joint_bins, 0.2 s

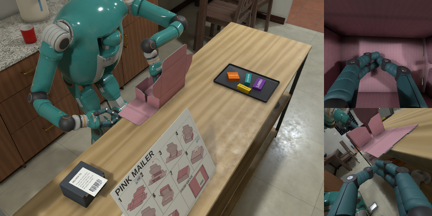R joints 5 29 22 108 -76 76 -138, 393 -262 -20, 42 87 -25, 77 -49 -41, 0, tips 0 -7 144, 12 2 146, -12 2 146. L joints 90 36 -68 111 -127 94 -1, 484 5 21, 41 -2 -91, -3 -100 1, 0, tips 0 4 144, 12 -4 146, -12 -4 143. Torso joints 434. Base. Camera 1178 -984 995, -43 60 -68, 81 58 0

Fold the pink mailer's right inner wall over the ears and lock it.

133 128 122 131 123 124 138 0 128 128 128 128 128 128 128 128 128 128 128 128 128 128 128 128 0 128 128 128 128 128 128 128 128 128 128 128 128 128
